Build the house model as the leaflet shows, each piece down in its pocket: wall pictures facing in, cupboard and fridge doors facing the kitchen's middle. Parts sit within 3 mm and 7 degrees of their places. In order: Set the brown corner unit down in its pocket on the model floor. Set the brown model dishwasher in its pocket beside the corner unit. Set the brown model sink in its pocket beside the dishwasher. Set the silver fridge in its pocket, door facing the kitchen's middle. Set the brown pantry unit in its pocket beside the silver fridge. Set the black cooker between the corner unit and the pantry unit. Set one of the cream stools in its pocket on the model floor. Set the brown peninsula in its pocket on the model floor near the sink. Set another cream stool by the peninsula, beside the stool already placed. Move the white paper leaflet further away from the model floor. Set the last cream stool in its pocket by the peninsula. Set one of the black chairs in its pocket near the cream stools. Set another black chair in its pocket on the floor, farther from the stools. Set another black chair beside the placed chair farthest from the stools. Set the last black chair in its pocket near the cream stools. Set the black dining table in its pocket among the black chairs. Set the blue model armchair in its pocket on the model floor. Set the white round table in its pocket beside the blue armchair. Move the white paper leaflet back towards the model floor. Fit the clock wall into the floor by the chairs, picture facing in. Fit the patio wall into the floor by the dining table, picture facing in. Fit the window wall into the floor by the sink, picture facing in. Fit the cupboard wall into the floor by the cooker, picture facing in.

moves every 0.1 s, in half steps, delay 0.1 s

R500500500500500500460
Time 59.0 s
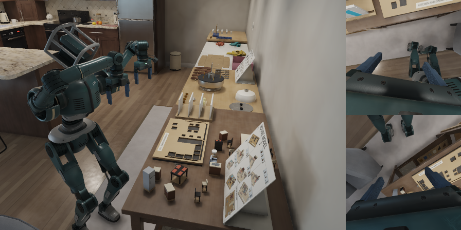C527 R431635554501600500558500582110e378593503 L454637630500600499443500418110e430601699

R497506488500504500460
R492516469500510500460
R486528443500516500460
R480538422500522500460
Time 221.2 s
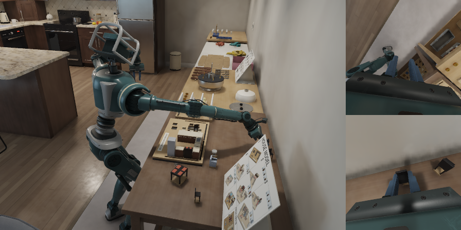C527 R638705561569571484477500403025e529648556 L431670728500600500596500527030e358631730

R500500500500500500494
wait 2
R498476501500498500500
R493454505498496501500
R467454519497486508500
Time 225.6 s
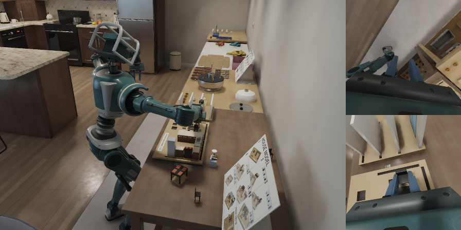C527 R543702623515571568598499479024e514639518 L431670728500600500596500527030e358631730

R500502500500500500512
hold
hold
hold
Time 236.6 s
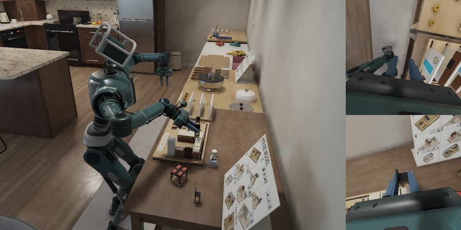C527 R534665533582553480476500403024e448630478 L485670701500600500597500474030e423631740

R498512626e611462585
R498510626e605470598
R500510625502498499500e595480605
R498512626e585488613
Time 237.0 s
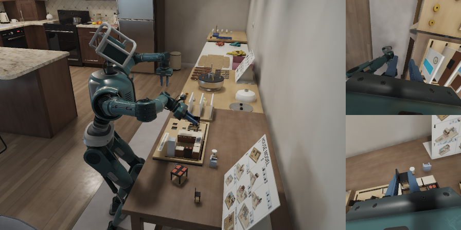C527 R533668560582553480477500403024e472621496 L485670701500600500597500474030e423631740

R498512626500498500500e574490622
R498510626e562498624
R498510626500496500500e548504621
R496510626e536508624
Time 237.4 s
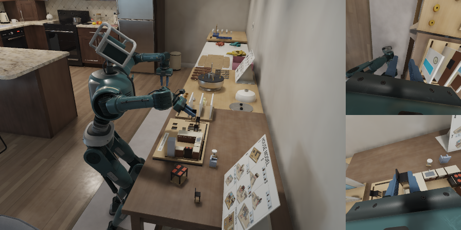C527 R534670583583553481478500402024e488620521 L485670701500600500597500474030e423631740

R497510624
R498516621
R496526611500498500500
R497542585
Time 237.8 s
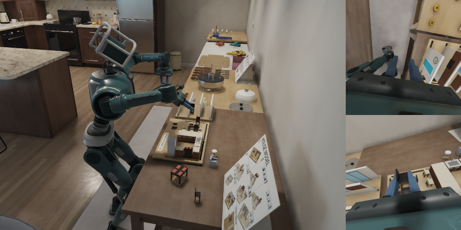C527 R533673612583553482479500402024e494623547 L485670701500600500597500474030e423631740

R499556556
R501566525
R501566508
R500560500
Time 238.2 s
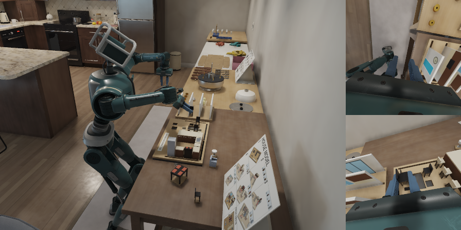C527 R533685622583553483480500402024e495631561 L485670701500600500597500474030e423631740

R500552500e500522511
R500530500
hold
hold
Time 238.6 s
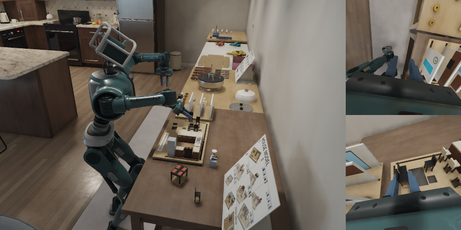C527 R533694622583553483480500402024e495636563 L485670701500600500597500474030e423631740

R500500500
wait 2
R504510500
R509518501
R507522502500502500500
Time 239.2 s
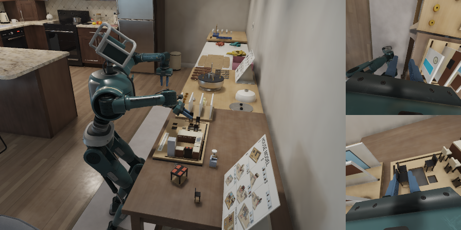C527 R534695622583553483480500402024e495636563 L485670701500600500597500474030e423631740

R503518501
R500516500
R502514499
R500510500
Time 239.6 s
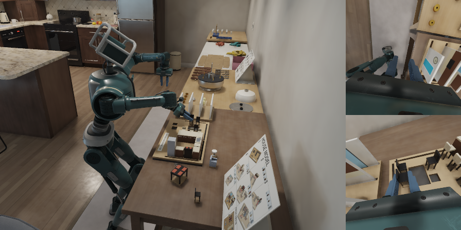C527 R535699623583553482479500402024e495639564 L485670701500600500597500474030e423631740

R500508500
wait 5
R500498500
R497488499500500500500
R497486499
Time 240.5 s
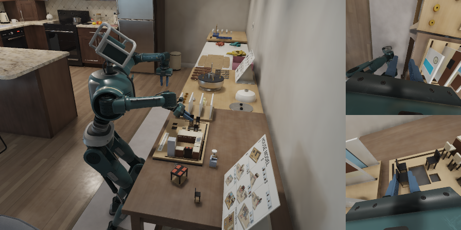C527 R535699623583553482479500402024e495639565 L485670701500600500597500474030e423631740

hold
hold
hold
hold
R503504501
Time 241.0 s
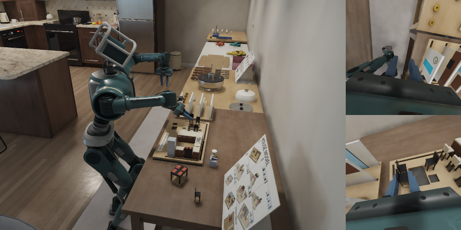C527 R534697622583553482479500402024e495638564 L485670701500600500597500474030e423631740

R505510502
R504514500
R502512499
R500508500
